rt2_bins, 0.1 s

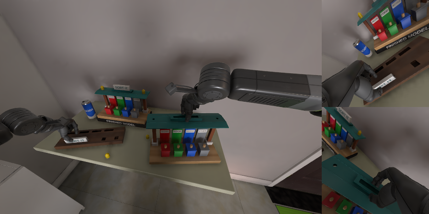R 474 -94 204, 0 1 -100, 100 6 0, 22, tips 15 27 124, 23 64 125, 7 64 125, -10 43 56, -22 42 51. L 466 456 68, 0 0 -100, -99 -14 0, 18, tips 15 -24 124, 15 -70 125, 7 -43 74, -10 -40 66, -21 -40 59. Base. Camera 119 4 501, 82 2 -58, 3 -100 0

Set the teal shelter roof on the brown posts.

0 128 128 127 126 128 127 236 128 128 128 128 128 128 128 128 128 128 128 128 128 128 128 128 128 128 128 128 128 207 128 128 128 128 128 128 128 128 128 128 128 128 128 128 128 128 128 128
